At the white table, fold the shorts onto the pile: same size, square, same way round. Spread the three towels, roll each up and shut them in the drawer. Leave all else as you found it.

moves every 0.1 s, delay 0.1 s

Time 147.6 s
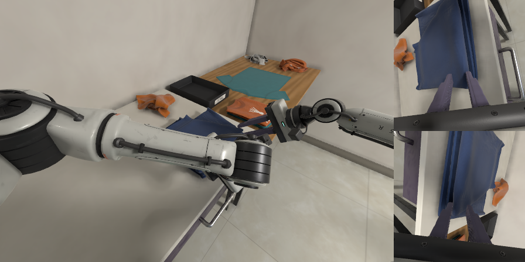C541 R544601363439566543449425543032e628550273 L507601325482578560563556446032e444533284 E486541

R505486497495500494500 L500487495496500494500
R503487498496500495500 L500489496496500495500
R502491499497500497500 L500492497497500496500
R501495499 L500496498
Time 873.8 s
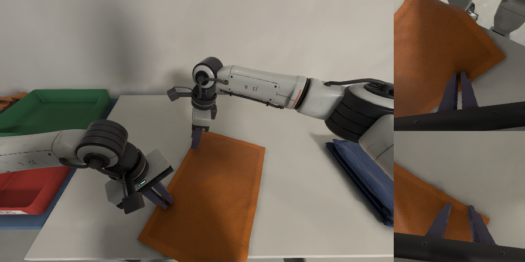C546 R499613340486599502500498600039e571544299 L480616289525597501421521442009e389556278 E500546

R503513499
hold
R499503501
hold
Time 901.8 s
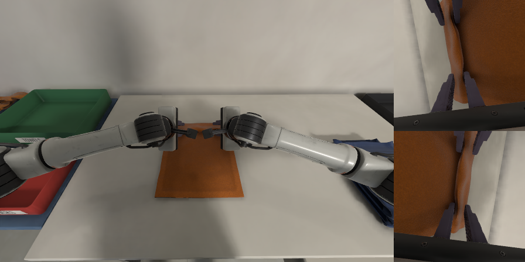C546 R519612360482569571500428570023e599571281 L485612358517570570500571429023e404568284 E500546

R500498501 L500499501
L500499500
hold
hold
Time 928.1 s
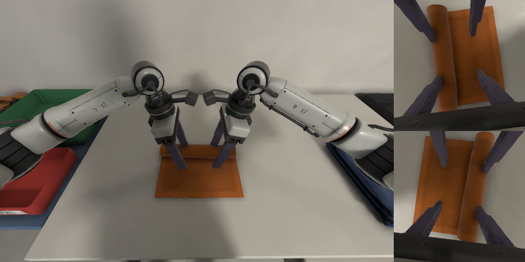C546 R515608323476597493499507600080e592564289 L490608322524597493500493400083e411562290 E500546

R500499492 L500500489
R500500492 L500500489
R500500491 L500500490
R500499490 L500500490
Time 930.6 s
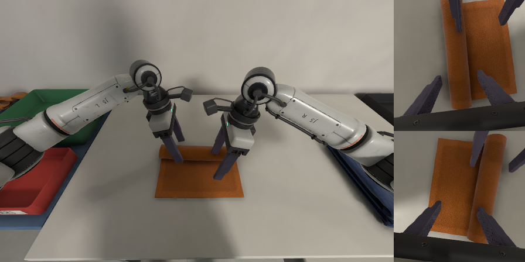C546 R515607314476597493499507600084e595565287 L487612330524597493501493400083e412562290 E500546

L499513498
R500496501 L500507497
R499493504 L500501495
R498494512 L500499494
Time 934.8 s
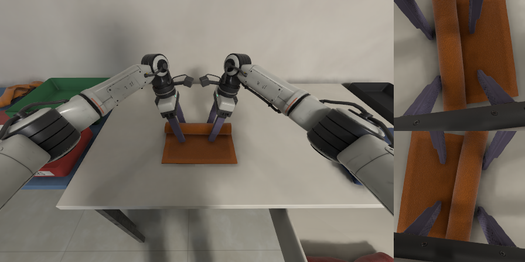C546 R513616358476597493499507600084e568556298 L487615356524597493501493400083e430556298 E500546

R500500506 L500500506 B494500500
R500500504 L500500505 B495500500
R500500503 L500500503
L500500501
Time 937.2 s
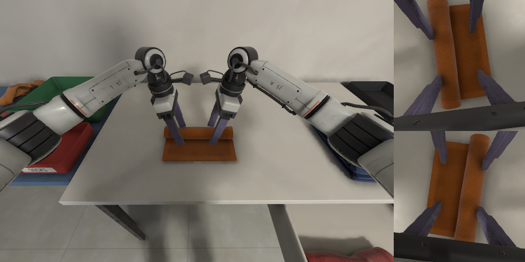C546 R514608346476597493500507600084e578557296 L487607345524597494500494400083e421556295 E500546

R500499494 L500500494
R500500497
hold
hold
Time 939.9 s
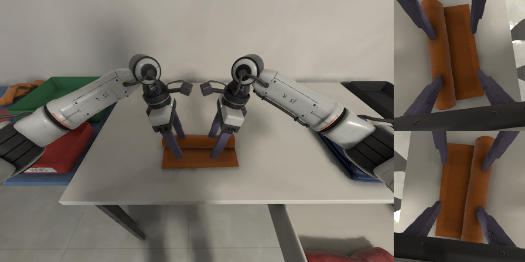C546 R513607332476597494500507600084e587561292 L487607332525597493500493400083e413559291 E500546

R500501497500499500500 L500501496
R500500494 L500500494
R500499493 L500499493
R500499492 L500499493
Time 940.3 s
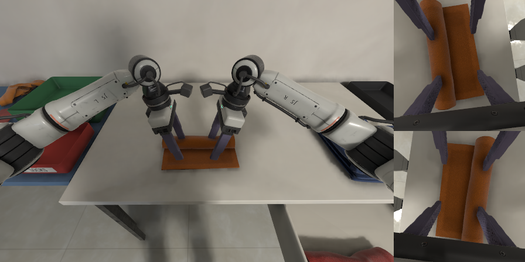C546 R513607330476597493499507600084e588561291 L487607330525597493500493400083e412560291 E500546

R500500492 L500500493
R500500492 L500500493
R500500492 L500500493
R500500493 L500500494
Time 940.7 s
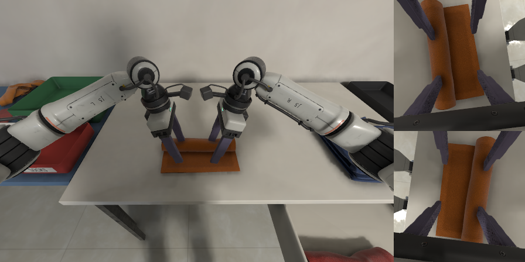C546 R513607327476597494500507600084e590562290 L487607327525597493500493400083e410560290 E500546

R500500496 L500500496500500501500
R500500498 L500500498
L500500499500500500500
hold
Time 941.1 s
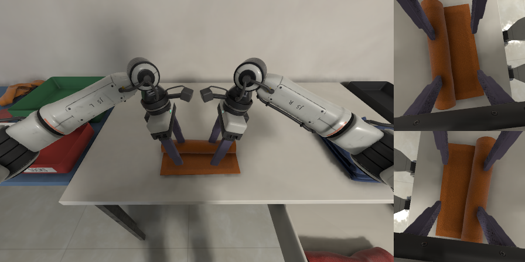C546 R513607326476597493499507600084e590562290 L487607326524597493500493400083e410560290 E500546

hold
L500496502
L501492504
L502493510
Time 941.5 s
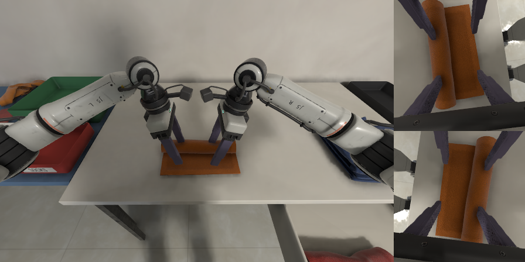C546 R514607326476597493499507600084e590562290 L487606326524597493500493400083e410560290 E500546

L504496516
L504499520
L503501519
L502508514
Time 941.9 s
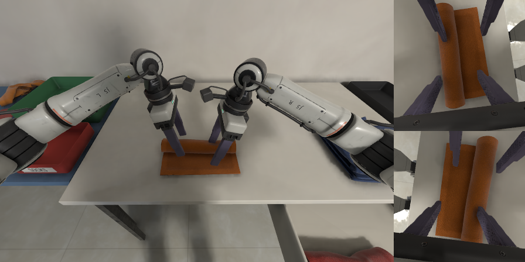C546 R513607326476597493499507600084e590562290 L488605333524597493500492400083e414558292 E500546

L501515509
L500520504
L500520501
L500516499
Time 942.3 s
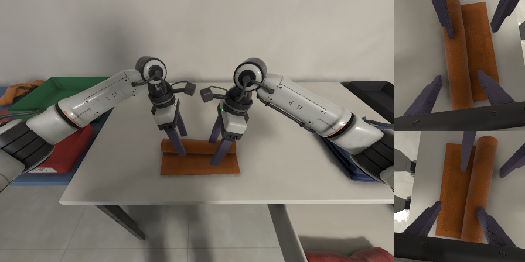C546 R513607326476597493499507600084e590562290 L489611336524597493500493400083e417559293 E500546

R500499500 L500511498
R500496501 L500506496
R501493504 L500502494
R502493510 L500499494
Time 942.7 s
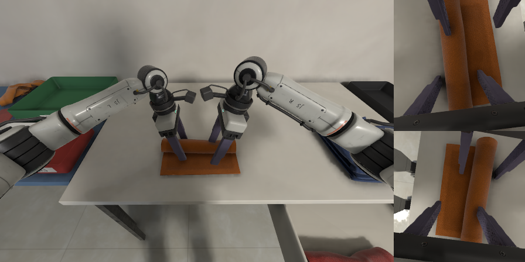C546 R514606327476597493499507600084e590561291 L489615335524597493500493400083e416562292 E500546

R504495517 L500499494
R504498520
R504501520500501500500
R502509515
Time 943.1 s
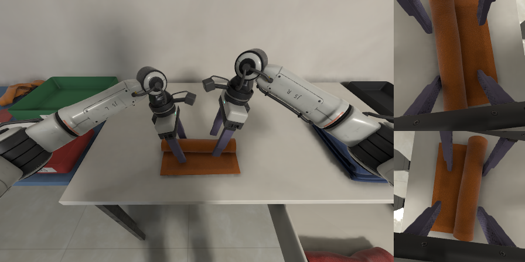C546 R515604333476597493499507600084e588560292 L489615333524597493500493400083e415562291 E500546

R500516510500500500500
R500520504
R500519501
R501516499
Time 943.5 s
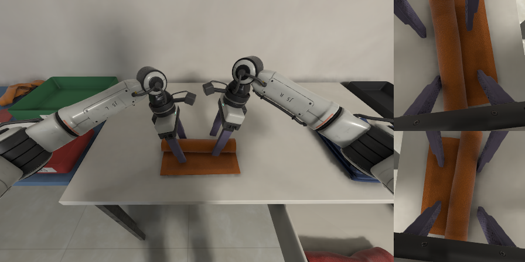C546 R515611337476597492500508600084e586561292 L489615333524597493500493400083e415562291 E500546

R500512499
hold
R500502499
hold
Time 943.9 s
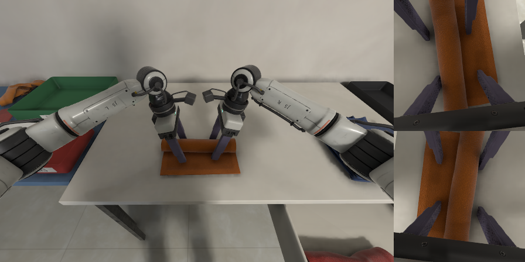C546 R515615336476597493500507600084e586563291 L489615333524597493500493400083e415562291 E500546

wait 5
R501500501
hold
hold
hold
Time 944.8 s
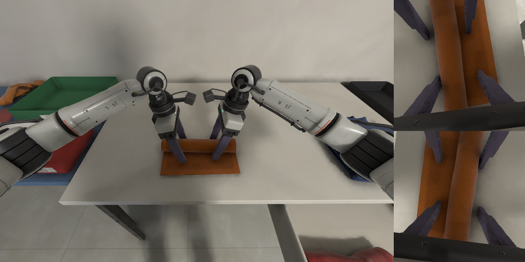C546 R516615337476597493500507600084e586563291 L489615333524597493500493400083e415562291 E500546

R499499497
R499499494
R499499492 L500498498
R499499491 L499497496
R500496492 L499495495
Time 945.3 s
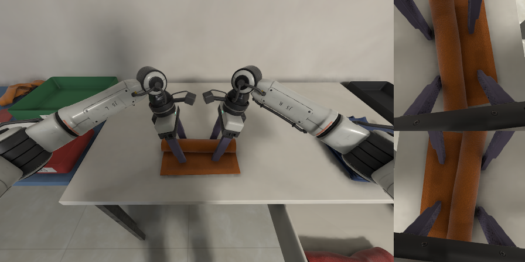C546 R515615334476597493500507600084e587564291 L489615333524597493500493400083e415562291 E500546

R500494493 L500494494
R500493494 L500493494
R500492494 L500493494
R500492493 L500493493
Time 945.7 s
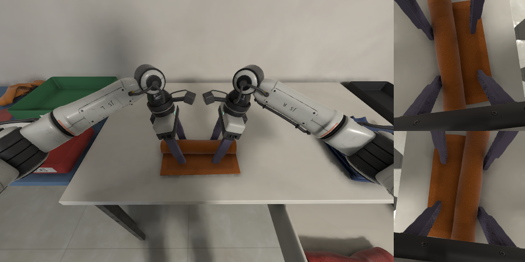C546 R515613331476597493500507600084e589563290 L488612330524597493500493400083e413561291 E500546

R500492493 L500493493
R500493493 L500493493
R500494493 L500494493
R500494492500500500500 L500495493
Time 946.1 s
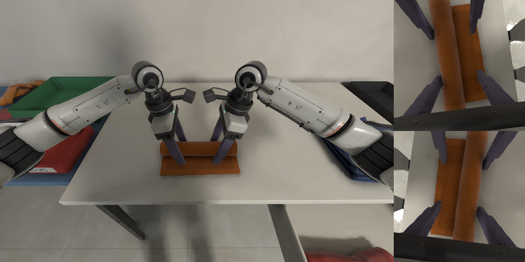C546 R515610328476597493500507600084e590563290 L489609327524597493500493400083e412561291 E500546

R500494492 L500495493
R500495492 L500495492
R500496491 L500496491
R499497491 L500497491
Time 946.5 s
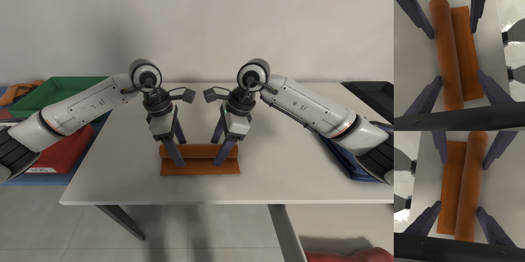C546 R515607325476597493500507600084e592562289 L489607324524597493500493400083e410560290 E500546

R500497491 L500498491
R500498492 L500498493
R500499495 L500498495
R500499498
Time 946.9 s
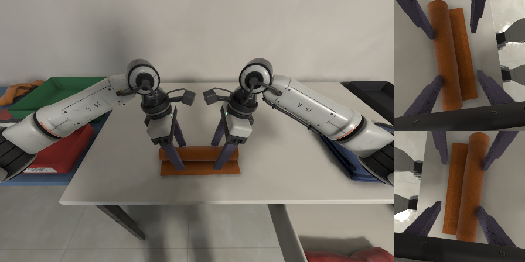C546 R515606321476597493500507600084e593562289 L488606321524597493500493400083e409561289 E500546

L500500499
R500500500
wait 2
R500500498 L500500498
R500500496 L501499496
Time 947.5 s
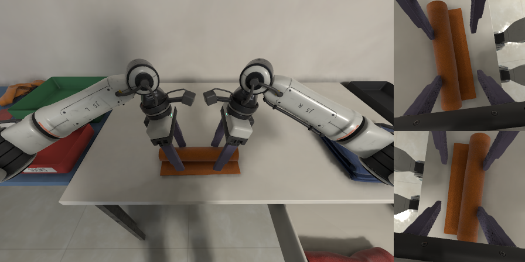C546 R515606320476597493500507600084e593562288 L489606320524597493500493400083e409561289 E500546

R500499494 L501499494
R500499492 L500499493
R500499492 L500499493
R500500492 L500499493
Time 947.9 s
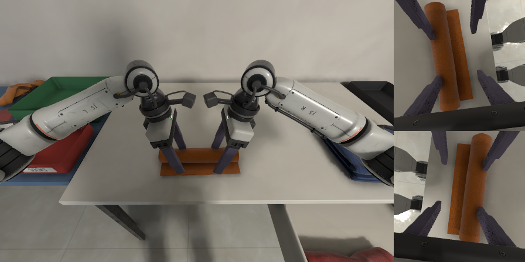C546 R515605318476597493500507600084e594563288 L489605317524597493500493400083e408561289 E500546

R500500492 L500500493
R500500492 L500500493
R500499494 L500500494
R500500495 L500500495
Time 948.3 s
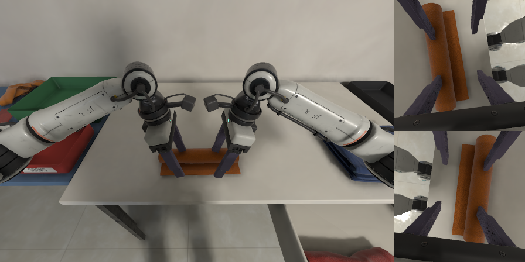C546 R515605314476597493500507600084e596563287 L489605314524597493500493400083e407561288 E500546

hold
hold
hold
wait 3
L500496502
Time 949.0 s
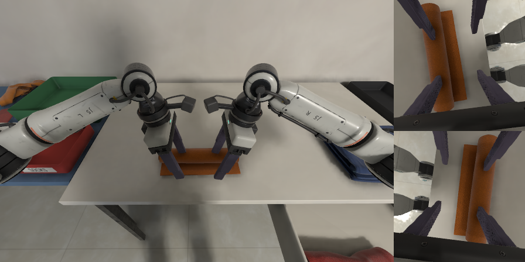C546 R515605313476597493500507600084e596563287 L489605313524597493500493400083e407561288 E500546

L500493505
L500494512
L500498519
L500501522
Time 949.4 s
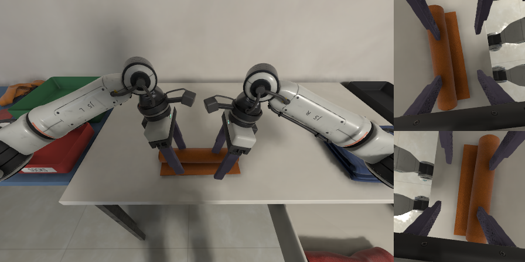C546 R515605313476597493500507600084e596563287 L489603317524597493500493400083e408560289 E500546

L500503521
L500510516
L500517510
L500521504
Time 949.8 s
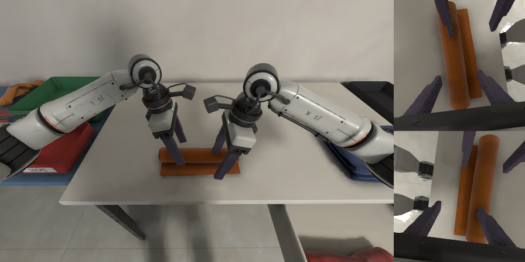C546 R515605313476597493500507600084e596563287 L489606325524597493500493400083e411559291 E500546

L500521501
L500517500
R500499500 L500513498
R500496502 L500507496
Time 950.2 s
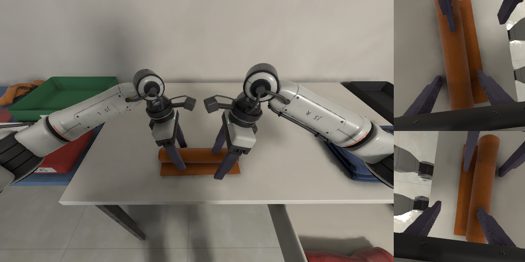C546 R515605313476597493500507600084e596563287 L489615325524597493500493400083e411564289 E500546

R500493505 L499502494
R500494512 L499499494
R500498520 L500499496
R501500524
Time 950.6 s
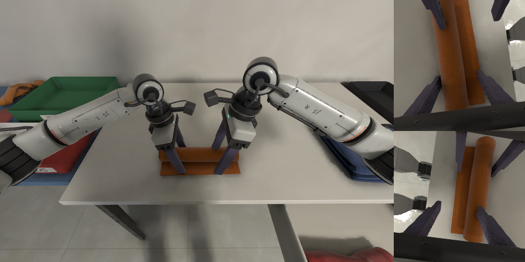C546 R515603317476597493500507600084e595562288 L489615323524597493500493400083e410564289 E500546

R500502523501500500500 L500500499
R500509518
R500516512
R500521505
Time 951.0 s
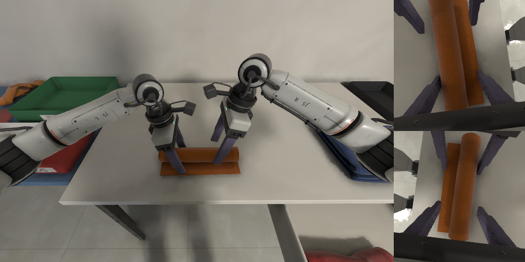C546 R515606326476597493500507600084e592561290 L489615323524597493500493400083e410564288 E500546

R500522501
R500519499
R501513499
R500507499
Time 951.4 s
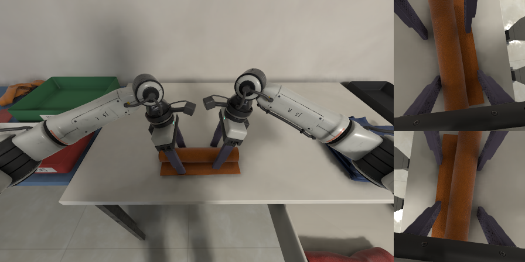C546 R515615326476597494500507600084e592565288 L489615323524597493500493400083e410564288 E500546

hold
hold
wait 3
R500500497
R500500494
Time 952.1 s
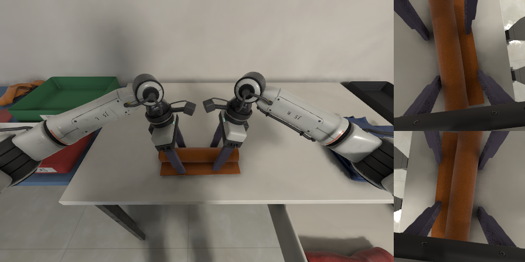C546 R515615326476597494500506600084e592566288 L489615323524597493500493400083e410564288 E500546

R501500493
R500499492
R500497492 L500498498
R500495493 L500496496
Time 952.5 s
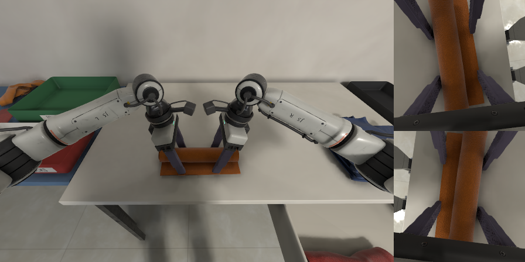C546 R515615323476597494500506600084e593566287 L489615323524597493500493400083e410564288 E500546

R500493494 L500495494
R500492494 L500494493
R500492494 L500493493
R500493494 L500492493
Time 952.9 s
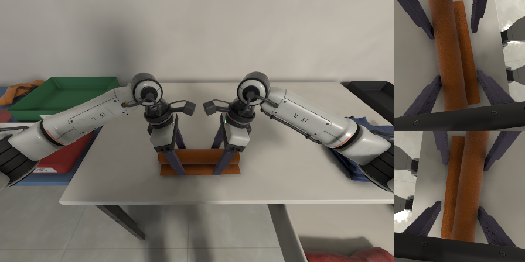C546 R515612320476597494500506600084e594565287 L489613320524597493500493400083e409564288 E500546

R500493494 L500492493
R500493494 L500493493
R500494493 L500493493
R500494492 L500493493
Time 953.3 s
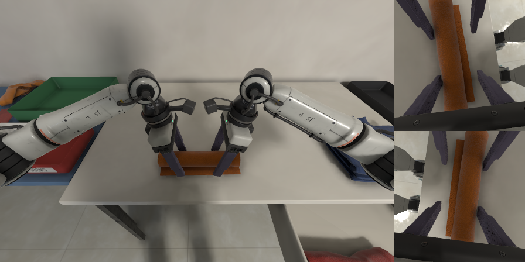C546 R515609318476597494500506600084e595564287 L489610317524597493500493400083e408563288 E500546

R500494492 L500494492
R500495492 L500495492
R500496492 L500495491
R500497492 L500495491
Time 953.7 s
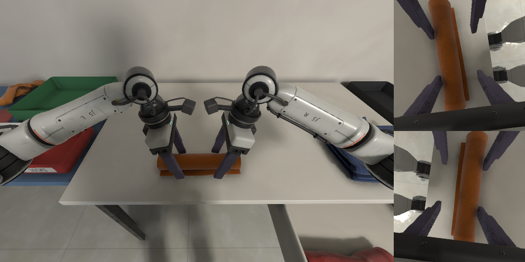C546 R515607314476597494500506600084e596564287 L489607314524597493500493400083e407562288 E500546

R500497491 L500496490
R500497491 L500497491
R500498493 L500498492
R500499495 L500499494
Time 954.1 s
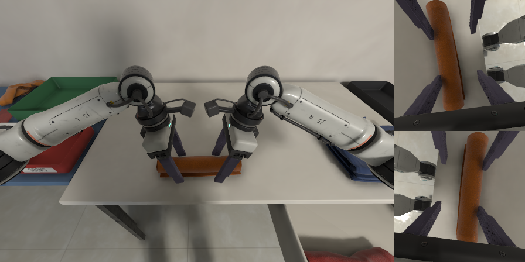C546 R515605311476597494500506600084e597564286 L489605310524597493500493400083e406562287 E500546

R500499497
hold
R500500500
hold
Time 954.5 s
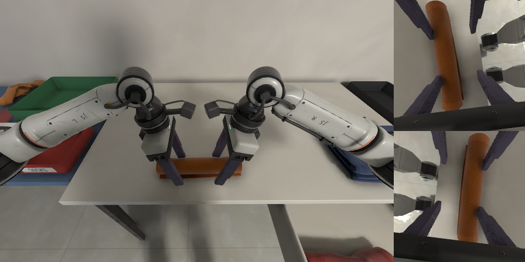C546 R515605309476597494500506600084e597564286 L489605308524597493500493400083e405562287 E500546

R500500500499500500494 L500500500500500500495
R500499498 L500498498
R500497496500500500483 L500497496500500500485
R500497494 L500497495
R500498492500499500494 L500499493500501500491
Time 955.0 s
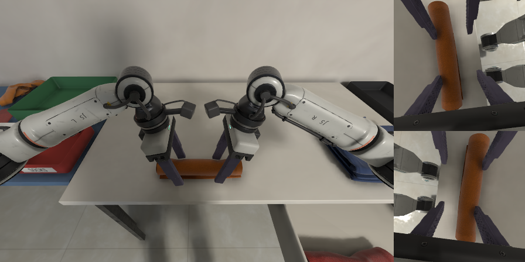C546 R515604308476597493500507600067e598564286 L489604307524597493500493400068e405562287 E500546

R500500493 L500500493
R500500495 L500500495500500500500
R500500497
L500500499
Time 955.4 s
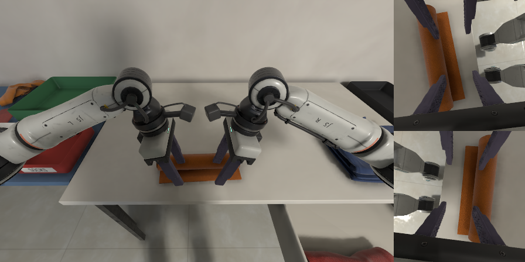C546 R515604306476597493499507600061e598564286 L489604305524597493500493400062e405562287 E500546

hold
L500500500
hold
hold
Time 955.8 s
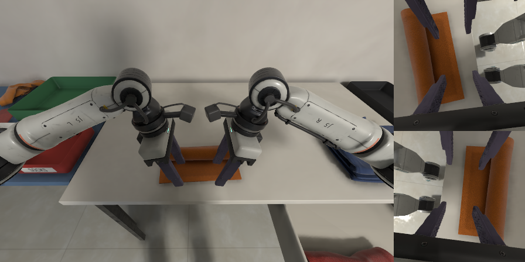C546 R515604305476597493499507600061e598564285 L489604305524597493500493400062e405562287 E500546

hold
hold
hold
hold
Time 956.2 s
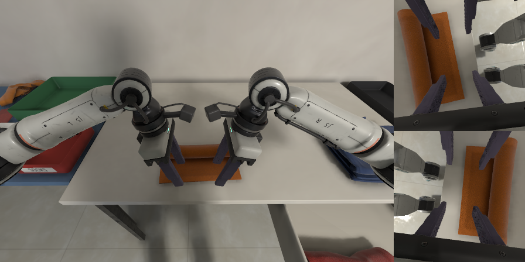C546 R515604305476597493499507600061e598564285 L489604305524597493500493400062e405562287 E500546

hold
hold
R501499506500501500503 L500499505500500500503
R502498513500501499505 L500498511500500501505
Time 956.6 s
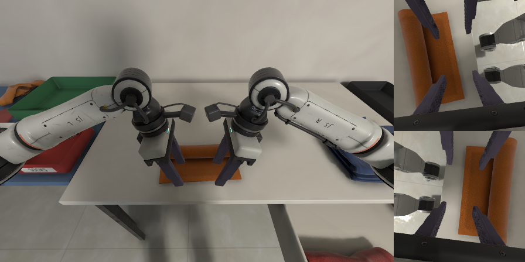C546 R515604305476597493499507600061e598564285 L489604305524597493500493400062e405562287 E500546

R502498518 L500497516
R502499521500500499508 L500498519500500501508
R503499523 L500499521
R502499524500500499503 L500499522500500501503
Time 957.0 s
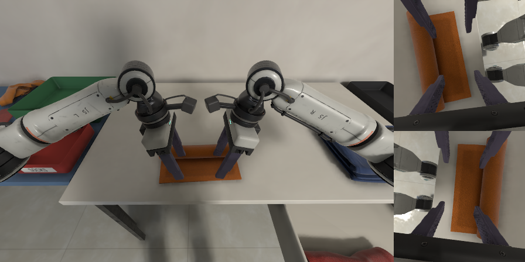C546 R516603312477597493500508600069e596562287 L489603311523597493500493400070e407560288 E500546

R501499524 L499500523
R500501524501500500503 L500501523
R501502525501500500500 L500502524
R501504524 L500503525501499500503
